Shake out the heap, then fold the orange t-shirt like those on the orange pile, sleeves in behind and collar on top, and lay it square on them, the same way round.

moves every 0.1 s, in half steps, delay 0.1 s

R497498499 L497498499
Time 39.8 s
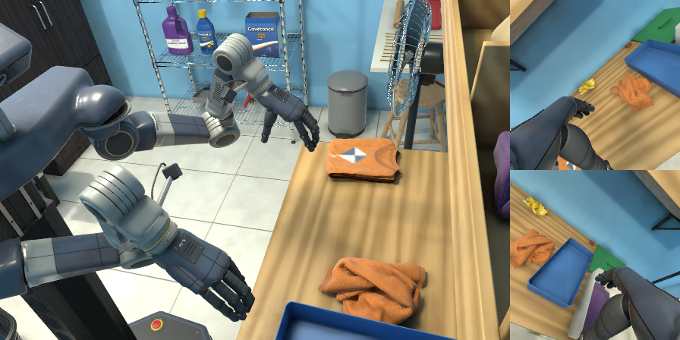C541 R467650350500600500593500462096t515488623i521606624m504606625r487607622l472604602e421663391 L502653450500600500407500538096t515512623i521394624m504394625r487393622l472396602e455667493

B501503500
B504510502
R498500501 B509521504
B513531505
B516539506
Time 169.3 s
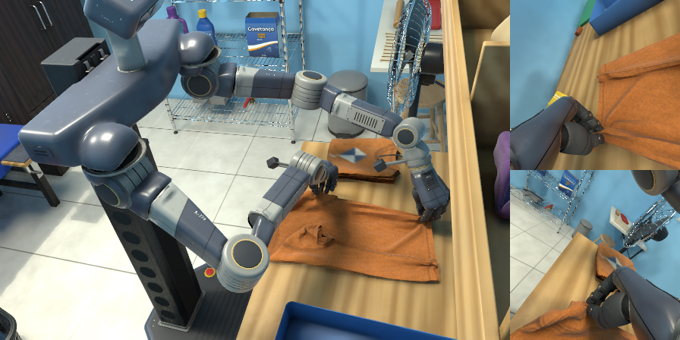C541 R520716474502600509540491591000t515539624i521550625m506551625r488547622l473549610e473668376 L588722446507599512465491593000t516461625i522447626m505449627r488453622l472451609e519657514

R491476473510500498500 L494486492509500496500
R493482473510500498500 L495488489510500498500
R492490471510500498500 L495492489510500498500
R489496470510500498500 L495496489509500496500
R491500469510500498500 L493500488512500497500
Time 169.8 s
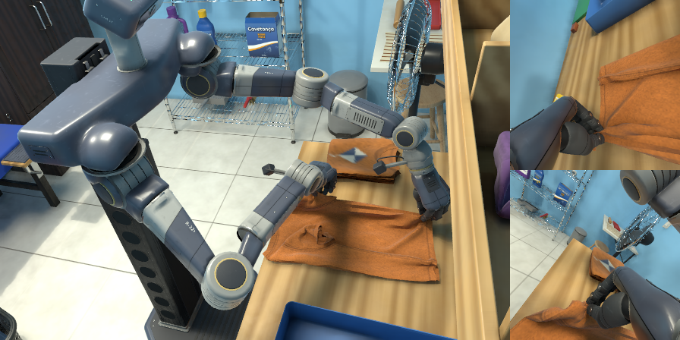C541 R518711467504598518540481590000t515539624i521550625m506551625r488547622l473549610e465670368 L587718443509597521465483592000t516461625i522447626m505449627r488453622l472451609e520653510

R490502467510500498500 L491500484512500497500
R490504465510500498500e458520477 L492500482514500496500
R488506466510500498500e457520479 L492500482514500496500
R489506468510500498500e455524486 L492502482512500497500
R491506469510500498500e457524490 L491504484512500497500
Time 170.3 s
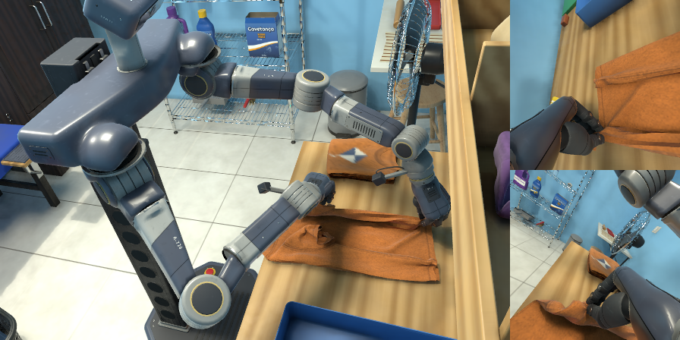C541 R516711458507596528540472587000t515539624i521550625m506551625r488547622l473549610e453676362 L586719439512594533464474589000t516461625i522447626m505449627r488453622l472451609e519651502

R492510471510500498500e460524493 L492504486509500496500
R493516473508500499500 L495506487509500496500
R492520475506500500500 L495510487510500498500
R492522475508500499500 L493512488508500499500
R493522477 L493512490507500497500
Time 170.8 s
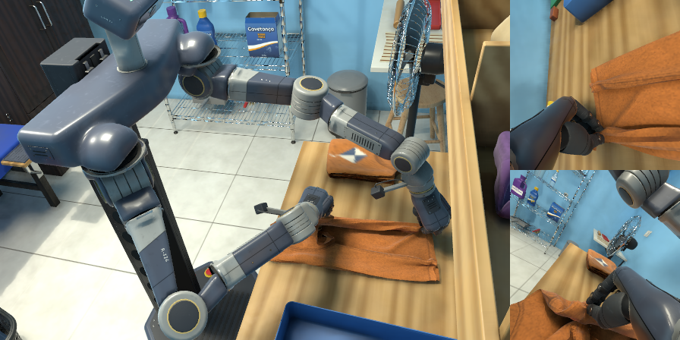C541 R514715450509593536539463584000t514539624i521550625m506551625r488547622l473549610e442683360 L585721435514590542463466586000t516461625i522447626m505449627r488453622l472451609e517651492

R495520483504500498500 L495510493507500497500
R495516489504498498500 L496508495
R495510493504500498500 L495504498504500498500
R498504496
R498500501500500500500 L496498502
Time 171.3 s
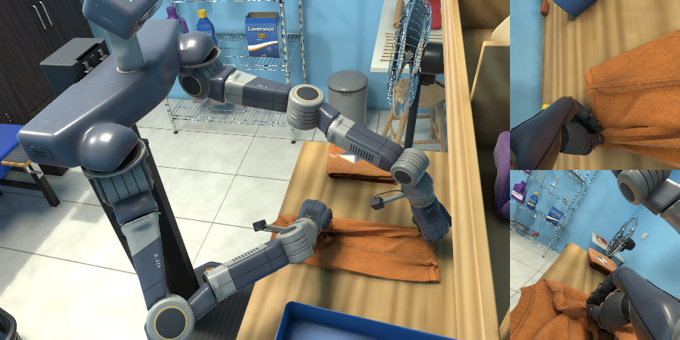C541 R513720446510591541538458582000t514539624i521550625m506551625r488547622l473549610e435688362 L584724433516587547462461584000t516461625i522447626m505449627r488453622l472451609e514652484

hold
hold
hold
hold
L496498506
hold
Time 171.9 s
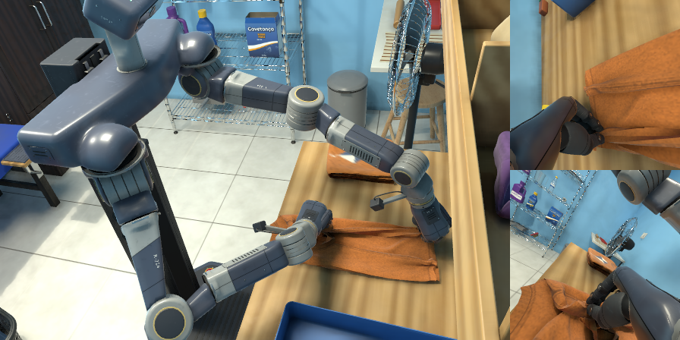C541 R513720445510591541538458582000t514539624i521550625m506551625r488547622l473549610e434688362 L584724433516587547462461584000t516461625i522447626m505449627r488453622l472451609e514652483

hold
hold
R498500496 L499498503497498499500
R497500493 L502498504492494497500
R497502488 L506500504489488494500
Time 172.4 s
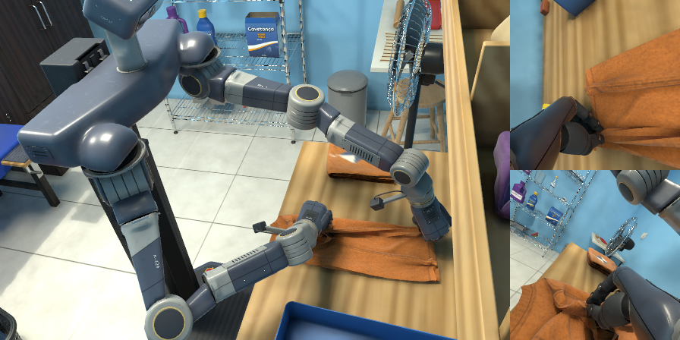C541 R513720445510591541538458582000t514539624i521550625m506551625r488547622l473549610e434688362 L585724433516587546461463584000t516461625i522447626m505449627r488453622l472451609e514652484

R496502486 L509500505488486492500
R496500484 L509498505489486494500
R496500486e498494494 L508498503491488493500
R496500491500498500500 L505500502493492494500
R498500494 L503500503494494496500
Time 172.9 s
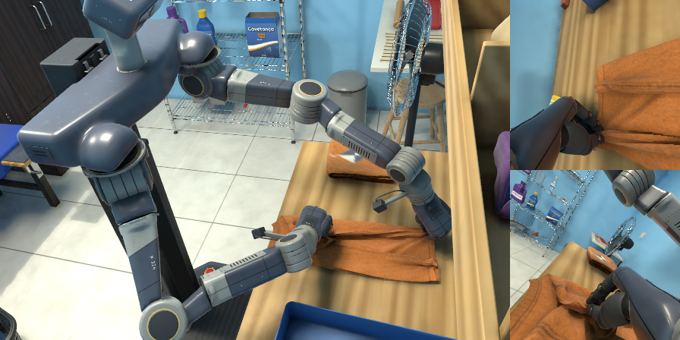C541 R512721441510591541538458582000t514539624i521550625m506551625r488547622l473549610e432688361 L588724433517591539449474582000t516461625i522447626m505449627r488453622l472451609e517652491

hold
hold
hold
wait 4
R499500507
R501502513498500501500
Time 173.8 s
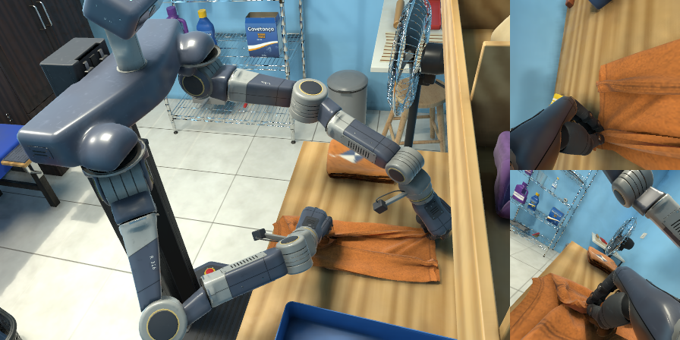C541 R512721440510591541537458583000t514539624i521550625m506551625r488547622l473549610e432688361 L588724433517591538447476582000t516461625i522447626m505449627r488453622l472451609e517653493

R503502518496502500500
R504502520494502500500
R502504521
R503504518496500500500
R502502514496500500500
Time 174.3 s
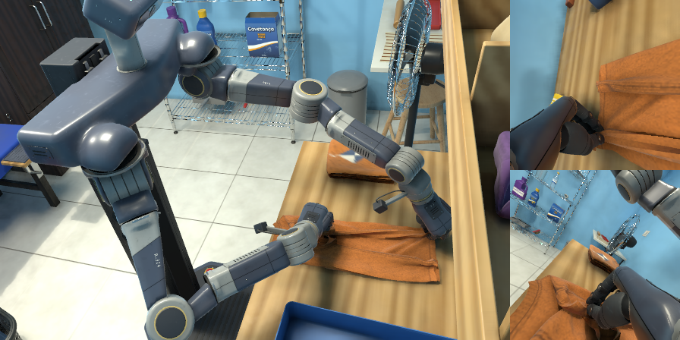C541 R513722444509592538538461584000t514539624i521550625m506551625r488547622l473549610e436687361 L588724433517591538447476582000t516461625i522447626m505449627r488453622l472451609e517653493

R499500509
R500500504
R499500503
hold
hold
